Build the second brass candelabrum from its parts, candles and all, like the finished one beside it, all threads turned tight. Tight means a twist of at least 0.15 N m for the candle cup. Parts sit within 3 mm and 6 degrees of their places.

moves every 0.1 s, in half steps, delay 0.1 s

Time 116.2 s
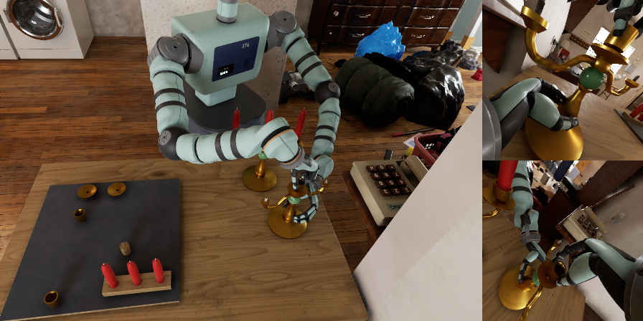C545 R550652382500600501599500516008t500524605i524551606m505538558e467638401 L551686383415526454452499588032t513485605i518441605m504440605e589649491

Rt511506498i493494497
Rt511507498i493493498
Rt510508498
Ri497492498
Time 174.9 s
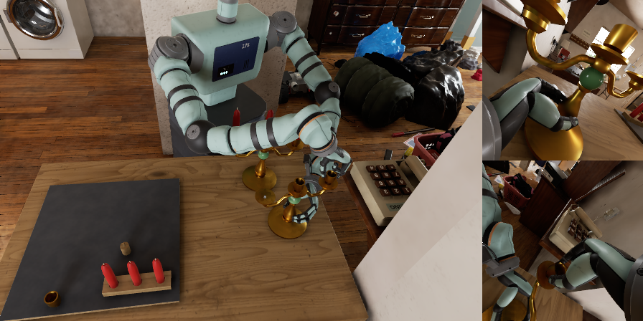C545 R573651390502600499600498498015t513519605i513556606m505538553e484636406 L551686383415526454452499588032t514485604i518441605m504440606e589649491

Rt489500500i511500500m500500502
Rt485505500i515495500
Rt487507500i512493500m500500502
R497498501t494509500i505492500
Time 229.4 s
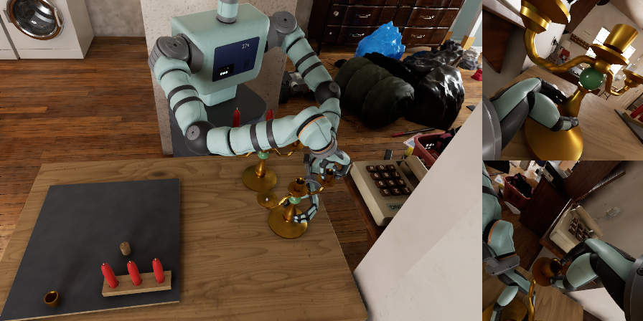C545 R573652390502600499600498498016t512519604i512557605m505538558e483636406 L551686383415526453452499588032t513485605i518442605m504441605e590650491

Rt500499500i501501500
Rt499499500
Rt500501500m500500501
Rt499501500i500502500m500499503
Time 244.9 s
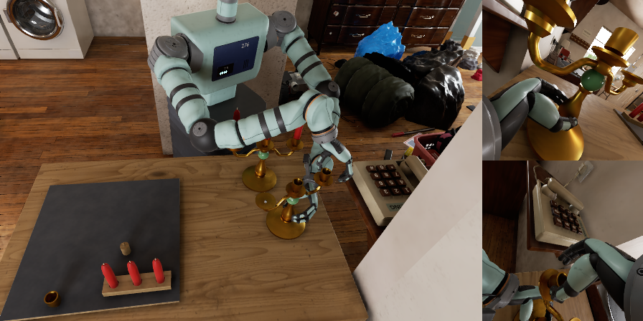C545 R575652394499600500582500443047t504507601i517566606m504566605e487635407 L550686383415526454452499588031t512485604i519442605m504440606e589649491

R506470508500482500500t505504501
R502468505500486500500t505504501
R501480504t505503502
R499492502500498500500
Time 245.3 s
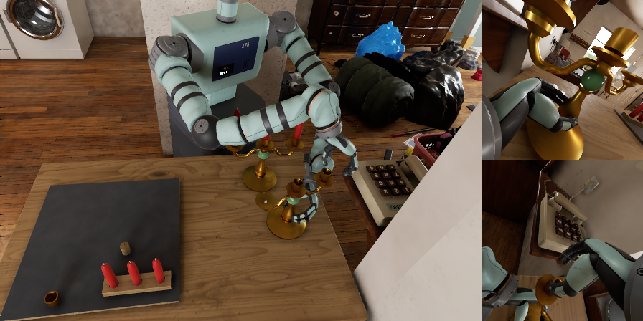C545 R576647395499600499589501454043t509511603i517566606m504566605e488632407 L551686383415526454452499588031t512484604i519442605m504440606e589649491

hold
R499498502
R499498502500498500500i500498499 Lt496480495m500508497
R496498501500490500500t501505500i500495499m500498500
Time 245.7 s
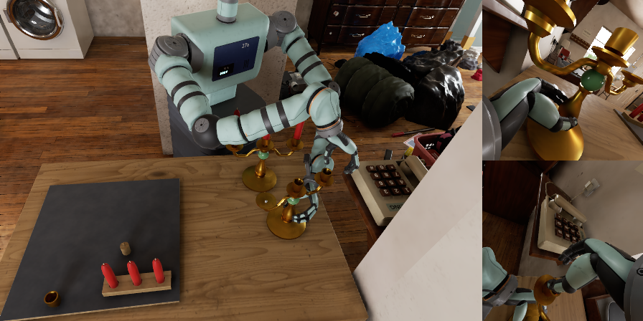C545 R576646395499600500589501455041t512513604i517566606m504566605e488632407 L551686383415526454452499588031t512484604i519442605m504440606e589649491

R490498499500482500500t501501500i500499500m500499500
R484498497501474498500
R482496496501470498500m500499500
R483496494500468500500
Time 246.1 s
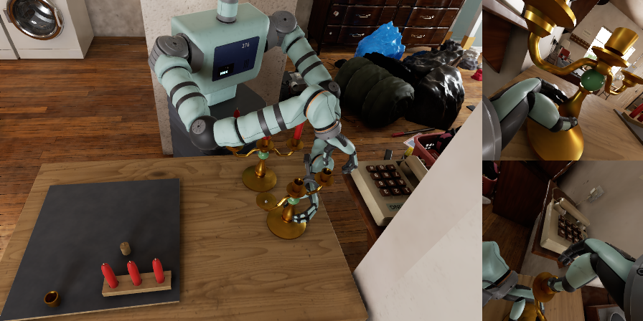C545 R575646395500600500594500467038t513514604i517564605m504565605e486633406 L551686383415526454452499588031t512484604i519442605m504440606e589649491

R485498495500468500500
R484498497501470498500
R486502497501474498500
R491516497500484500500
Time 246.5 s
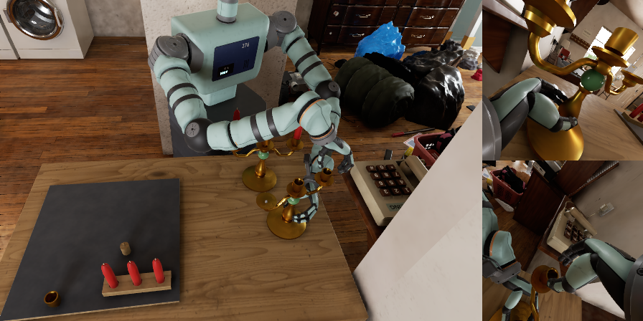C545 R571646393501600500600499490038t513514604i517564606m504564605e483634405 L551686383415526454452499588031t512484604i519442605m504440606e589649491

R496526499
R499524502500498500500
R499518504
Lt497480495i498511497
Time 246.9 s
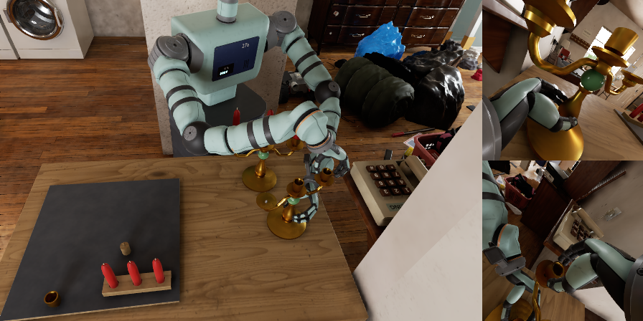C545 R570651393501600500600499498038t513514604i517564606m504564605e482637406 L551686383415526454452499588031t512484604i519442605m504440606e589649491

R499500502
hold
hold
Rt500504500i500495500m500496500
Rt500505500i500494500m500495500
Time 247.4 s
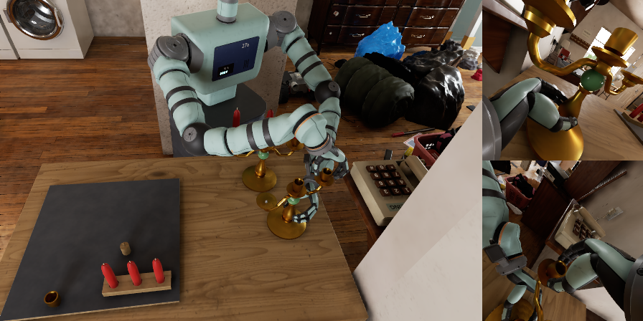C545 R570653393501600500600499498038t513514604i517564606m504564605e481638406 L551686383415526454452499588031t512484604i518442605m504440606e589649491

Ri500494500m500495500
Rt500504500i500493500m500495500
Rt500504500i500494500m500495500
Rt500504500i500498500m500495500
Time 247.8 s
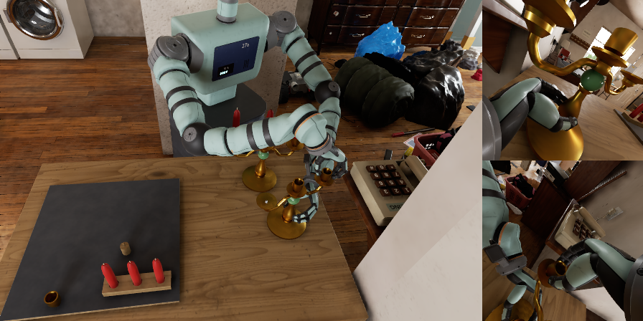C545 R570653393501600500600499498027t513519604i517558606m504558605e481638406 L551686383415526454452499588031t512484604i518442605m504440606e589649491

Rt500499500m500495500
Rm500495500
Rt500503500i500495499m500499500
Rt501515497i500488497m500496498
Rt502524493i500482494m500493496
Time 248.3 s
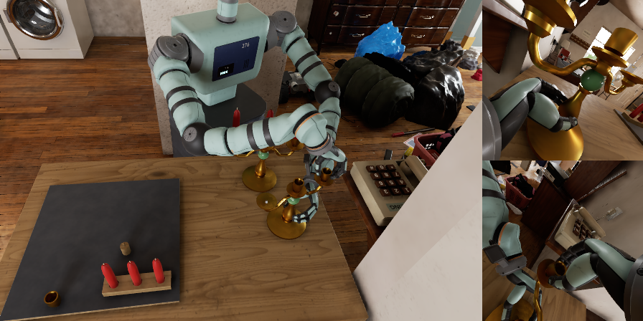C545 R570653393501600500600499498024t513519605i517556606m504554606e481638406 L551686383415526454452499588031t513484604i518442605m504440606e589649491

Rt502528490i499480493m500491496
hold
Ri498479492m500491496
Rt503527490 Lt498480495
Ri500479492
hold
R497498501500504500500
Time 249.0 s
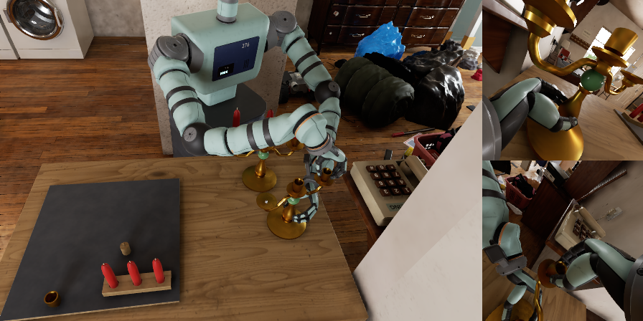C545 R570653393501600500600499498020t512521604i515555606m503553605e481638406 L551686383415526454452499588031t513484604i518442605m504440606e589649491

R499498502500516500500
R499496502500528500500
R499496502500532500500
R499498502500532500500
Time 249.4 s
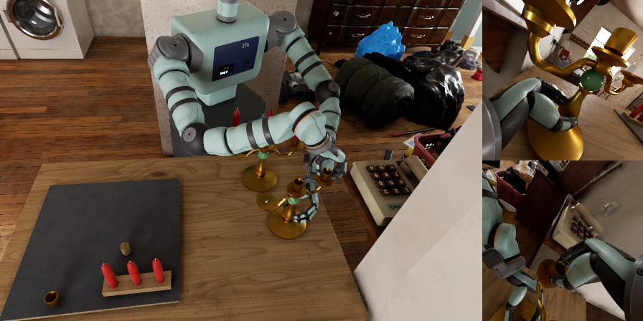C545 R570653393501600500599499487020t510521604i517555606m503553605e481638406 L551686383415526454452499588031t513484604i518442605m504440606e589649491

R497498501500532500500
R498496499500532500500t509527490
R498496499500532500500
R497496501500530500500
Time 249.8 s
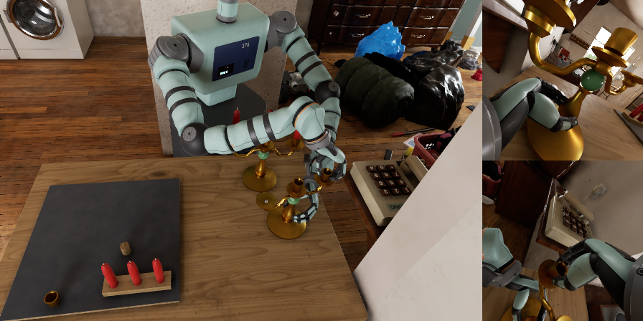C545 R570653393501600500593499464020t506522604i517555606m503554605e481638405 L551686383415526454452499588031t513484604i518442605m504440606e589649491

Rt513527490
R497496501499506502500
Rt516527490
hold
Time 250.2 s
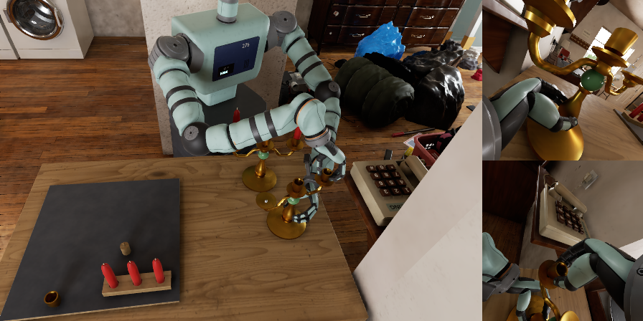C545 R571653393501600500588500452019t505522604i518554606m503554605e481637405 L551686383415526454452499588031t513484604i518442605m504440606e589649491

Rt511518495i499487496m501494498
Rt502504499i500497499m500498499
Rt499499500i500501500m500501500
Rt500499500i499501500m500501500
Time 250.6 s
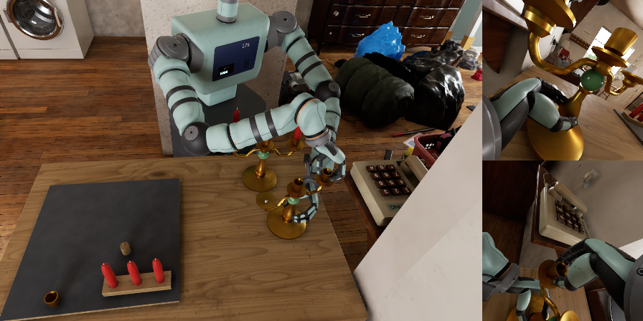C545 R571653393500600500588500452020t505522604i518554606m503554605e481637405 L551686383415526454452499588031t513484604i518442605m504440606e589649491

R497498501500500500500t500498500i499502500m500502500
Rt501498500i499502500m500502500
Rt503494500i500507499m500507500
Rt505492500i500511499m500510500
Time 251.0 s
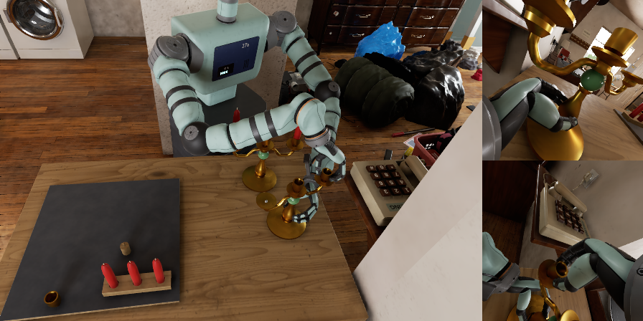C545 R570653393500600500587500451026t505519604i518558606m503557605e481637405 L551686383415526454452499588031t513484604i518442605m504440606e589649491

Rt506493501i500509500m500508500
R499496502t505496501i500504500
hold
Rt502500500
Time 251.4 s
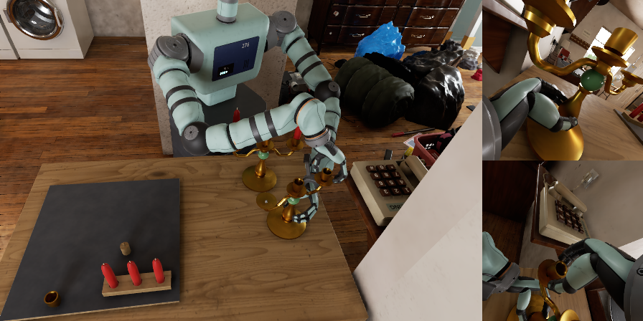C545 R570653393500600500587500451042t511512605i518567605m503566605e481637405 L551686383415526454452499588031t513484604i518442605m504440606e589649491

hold
Rt501501500
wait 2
R497472501t501501500
R491450497500498500500t501505500i500497500m501498500
R460460482500492500500t500501500i500498500m501499500
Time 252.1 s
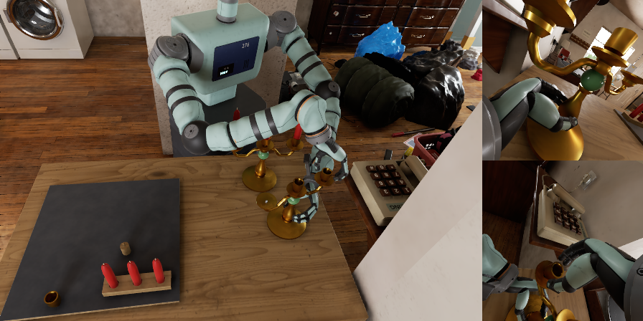C545 R570649392500600500588500452041t513513605i518567605m503566605e481636405 L551686383415526454452499588031t513484604i518442605m504440606e589649491

R429478467500486500500t500504500i500497500m500498500
R410490459500484500500t500499500i500499500m499500500e430516482 Lt499481496m500509497
R412498460500484500500m499500500
R441516474499490502500i500501500
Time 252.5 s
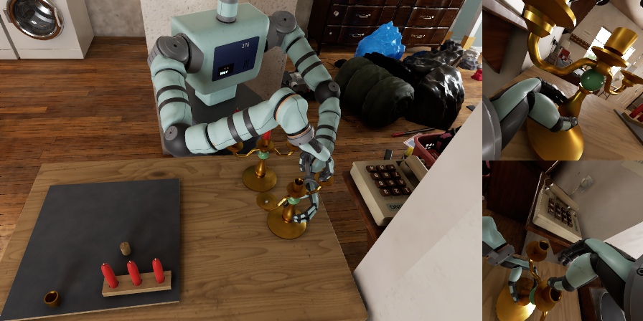C545 R555645385501600500592499461036t513515605i518564605m503564605e470635401 L551686383415526454452499588031t513484604i518442605m504440606e589649491

R472530488501496503500m501500500
R492532497
R499524502
R499514504
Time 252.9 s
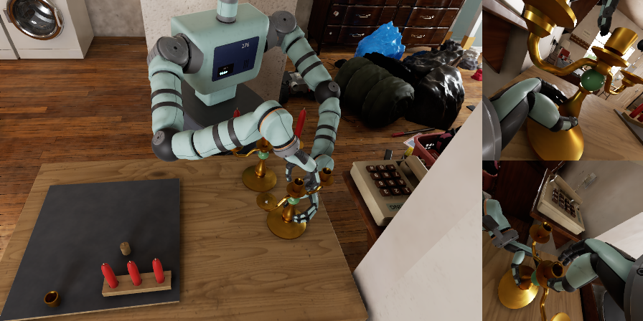C545 R549651382500600500593500464038t513514605i518565605m504564605e463639401 L551686383415526454452499588031t513485604i518442605m503440606e589649491

hold
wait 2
Rt500505500i500495500m500495500
hold
Rt500505500i500495500m500495500
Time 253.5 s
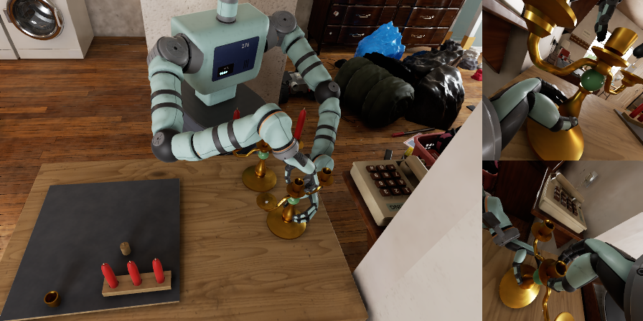C545 R549653382500600500593500464037t513515605i518564605m504564605e462641401 L551686383415526454452499588031t513485604i518442605m503440606e589649491

Rt500505500i500495500m500495500
Rt500504500i500495500m500495500
Rt500504500i500495500m500495500
Rt500499500i500500499m500495500
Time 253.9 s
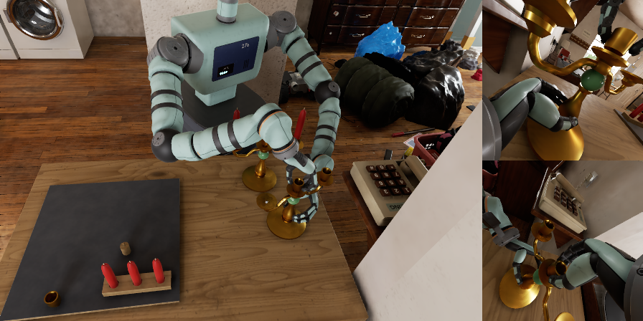C545 R549653382500600500593500464025t513520605i518558606m504557605e462641401 L551686383415526454452499588031t513485604i518442605m503440606e589649491

Rt500507498i500495499m500498499
Rt501518495i499488497m500495498
Rt502523493i499485496m500494497
Lt497480496
Rt502522493i499485495m500493497
Rt502522492
Rt502523492m500492497
Ri500484495
R500496500498506499500t502524491
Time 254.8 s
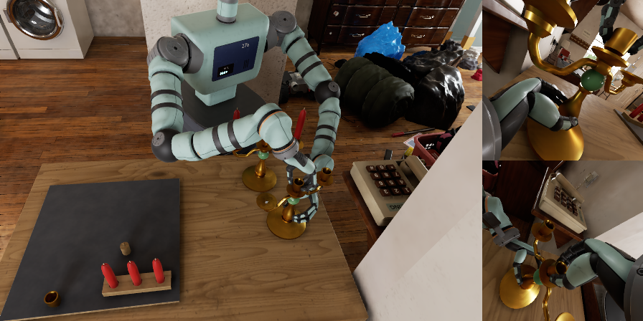C545 R549653382500600500593500464021t513522604i517557605m503555605e462641401 L551686383415526454452499588031t513484605i518442605m503440606e589649491

R502496501498520499500t503525491i499483494
R501496503500530500500t503527490m501492497
R500496500500532500500t504529488i498481493m501491496
R500496500500532500500
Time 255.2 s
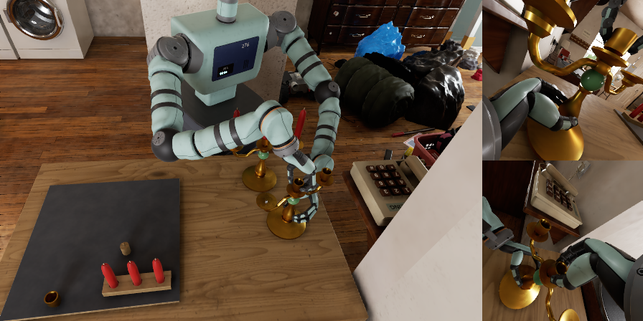C545 R549653382500600500586500450021t510522604i518556605m503555605e462640401 L551686383415526454452499588031t513484605i518442605m503440606e589649491

R500496500500532500500t507530488
R500496500500534500500
R500496500500534500500
R498496499500532500500t511530488m500490496
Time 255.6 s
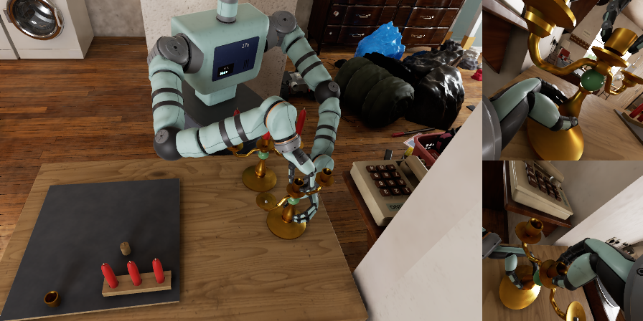C545 R549653382500600500572500430020t507522604i517555605m504555605e464639401 L551686383415526454452499588031t513484605i518442605m503440606e589649491

R498496499500532500500e520498503
R498496499500534500500t514530488
R499496502499534502500
R499496502497526501500t516530488
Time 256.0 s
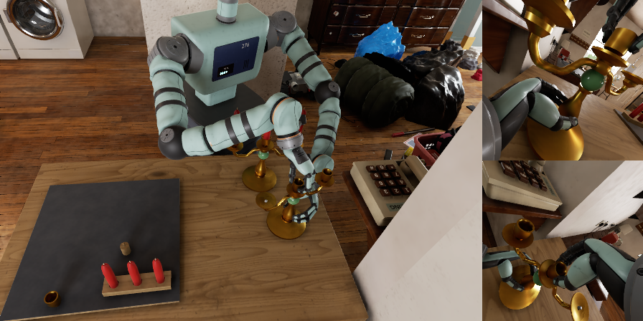C545 R549653382500600500553500415019t505523604i518555605m504554605e467638401 L551686383415526454452499588031t513484605i518442605m503440606e589649491

R499496502498512499500
R499496502500504500500
Rt517530487
hold
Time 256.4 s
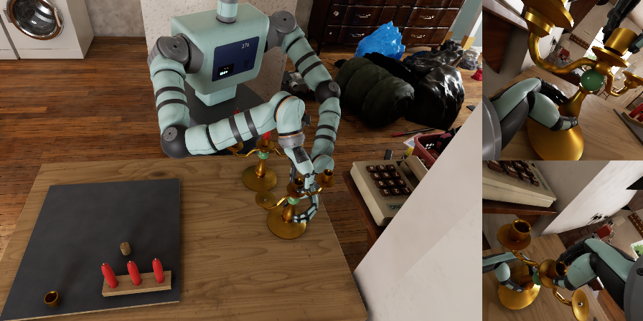C545 R549653382500600500546500411019t506522604i518555605m504554605e469637401 L551686383415526454452499588031t513484605i518441605m503440606e589649491

hold
Rt511519494i499489496m500495498
Rt501503500i500498500m500499500
Rt499499500i500501500m500501500
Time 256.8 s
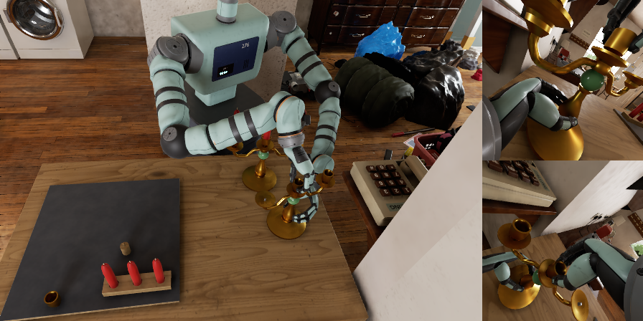C545 R549653382500600500546500411020t508522604i518555605m504554605e469637401 L551685383415526454452499588031t513484605i518441605m503440606e589649491

Rt499499500m500502500
Rt500499500i500502500m500502500
Rt501498500i500502500m500503500
Rt503493500i500508500m500507500
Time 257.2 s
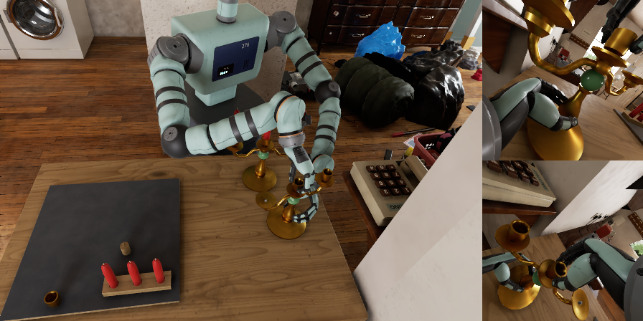C545 R549652382500600500546500411025t506520604i518557605m504556605e469636401 L551685383415526454452499588031t513484605i518441605m503440606e589649491

Rt506490500i500510500m500509500
Rt505493500i500507500m500508500
Rt504497500
Rt502501500
